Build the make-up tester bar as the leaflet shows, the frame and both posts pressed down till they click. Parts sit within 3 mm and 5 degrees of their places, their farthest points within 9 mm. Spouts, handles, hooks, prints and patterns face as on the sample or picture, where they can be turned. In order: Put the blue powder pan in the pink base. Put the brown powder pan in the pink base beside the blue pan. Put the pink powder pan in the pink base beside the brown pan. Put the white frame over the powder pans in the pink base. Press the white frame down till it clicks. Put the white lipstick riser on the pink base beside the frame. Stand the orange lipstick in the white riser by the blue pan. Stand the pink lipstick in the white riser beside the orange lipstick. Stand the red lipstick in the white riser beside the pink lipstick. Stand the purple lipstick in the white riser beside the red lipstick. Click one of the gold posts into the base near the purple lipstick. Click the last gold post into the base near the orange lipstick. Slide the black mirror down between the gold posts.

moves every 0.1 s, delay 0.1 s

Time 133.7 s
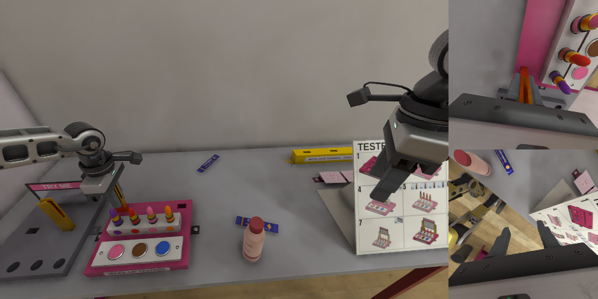C537 R567564305500600500552500585056e622533265 L424610331500600500507500400015e388531273

L500495499
L500494500
hold
hold
L500494499500500501520
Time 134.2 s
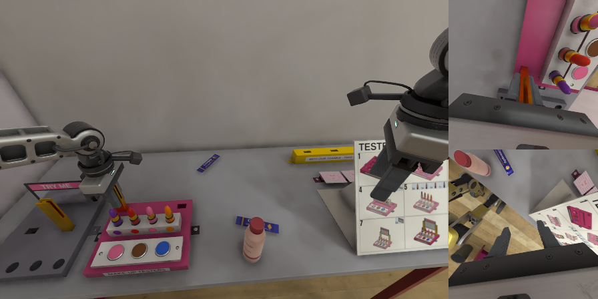C537 R567563305500600500552500585056e622532264 L424610331500600500507500400015e388531272

hold
hold
hold
L500499501
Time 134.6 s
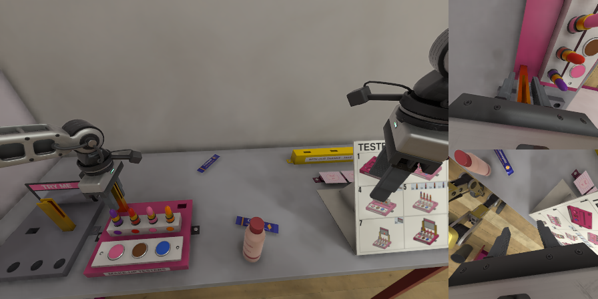C537 R567564305500600500552500585056e622532264 L424608331499600500507500400035e388531273

L500489501
L500476500
L500463500
L499455499e497480493
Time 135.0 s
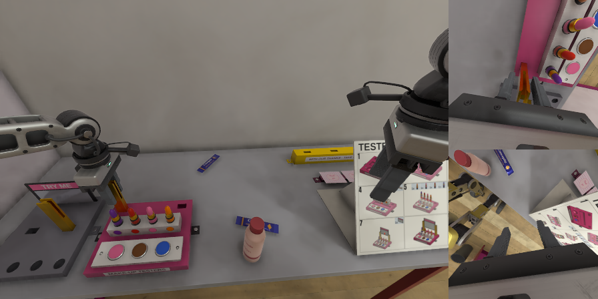C537 R567564305500600500552500585056e622532264 L424599331499600500507500400035e387527271

L495453497e496477490
L488456494e493481486
L474469489
L462484483
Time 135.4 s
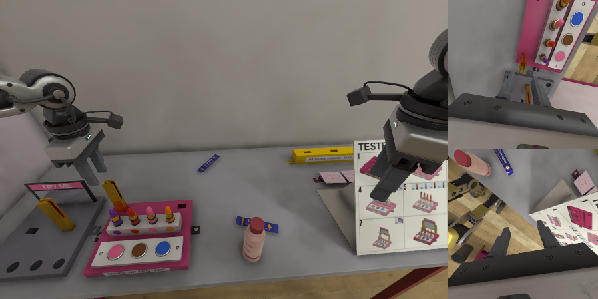C537 R567564305500600500552500585056e622532264 L418580328499600500507500400035e383519265

L456495479
L456501479500500499500
L460509481
L467516485
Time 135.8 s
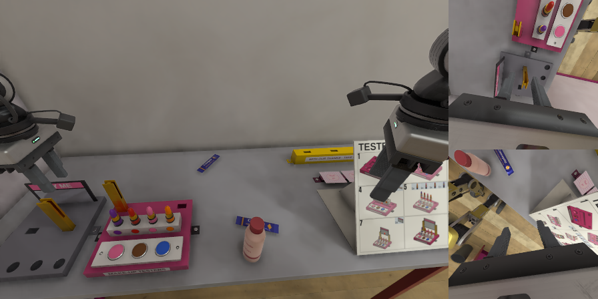C537 R567563305500600500552500585056e622532264 L399580319501600500507500400035e375523251

L480525491
L491532496
L497535499
L500535500
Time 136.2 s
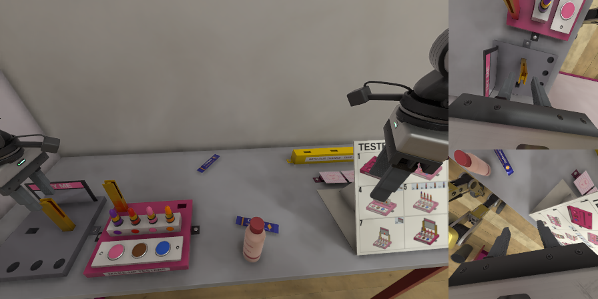C537 R567564305500600500552500585056e622532264 L393593316500600500507500400035e373527248

L501534501e502507507
L500533501e502505506
L500527500
L500519500
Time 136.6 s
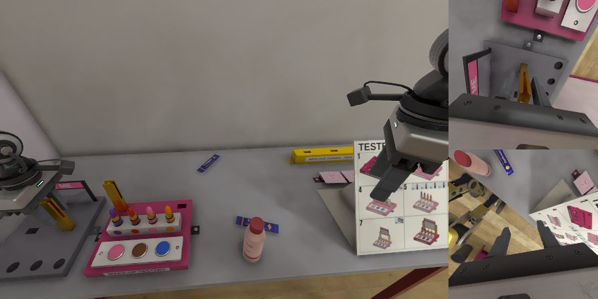C537 R567564305500600500552500585056e622532264 L393607317500600500507500400035e374530251

L500510500
hold
hold
hold
L500499500500500500466
